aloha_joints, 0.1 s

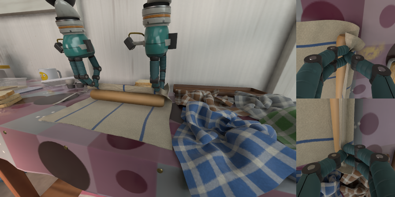R joints 129 40 -90 106 88 -79 103, 481 10 871, 24 -4 -97, 96 -15 24, 0, tips 0 -5 145, 12 4 146, -12 5 146. L joints 123 83 -96 117 -90 67 51, 519 238 870, 24 -4 -97, 96 -17 24, 0, tips 0 6 144, 12 -3 146, -12 -4 146. Torso joints 376. Base. Head 6 20. Camera 187 9 939, 93 9 -35, 10 -100 0
[2.142, 1.446, -1.668, 2.041, -1.579, 1.169, 0.897, 0.00, 0.000, 0.006, 0.144, 0.012, -0.003, 0.146, -0.012, -0.004, 0.146, 2.249, 0.704, -1.572, 1.848, 1.543, -1.379, 1.794, 0.00, 0.000, -0.005, 0.145, 0.012, 0.004, 0.146, -0.012, 0.005, 0.146, 0.376, 0.000, 0.000, 0.000, 0.098, 0.352]

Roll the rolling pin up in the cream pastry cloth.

[2.133, 1.506, -1.668, 2.140, -1.659, 1.140, 0.959, 0.00, 0.000, -0.024, 0.124, 0.012, 0.021, 0.131, -0.012, 0.020, 0.131, 2.273, 0.696, -1.591, 1.924, 1.497, -1.384, 1.888, 0.00, 0.000, 0.027, 0.122, 0.012, -0.020, 0.132, -0.012, -0.020, 0.131, 0.376, 0.000, 0.000, 0.000, 0.100, 0.351]
